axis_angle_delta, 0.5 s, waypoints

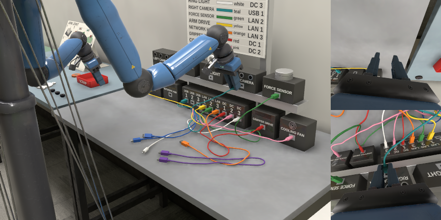R 592 -322 191, 43 0 -90, 0 100 0, 15. L 391 328 116, 34 -8 -94, 23 97 0, 34. Base. Camera -462 -1209 654, 58 72 -38, 76 -64 -5

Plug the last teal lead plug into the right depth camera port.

right position: 2.1 -0.2 0.1; rotation: 0.19 0.76 -0.62 0.5; gripper: 0.0
left position: 0.0 0.0 0.0; rotation: 0.77 0.11 -0.63 0.1
base: 0.1 0.0 0.0
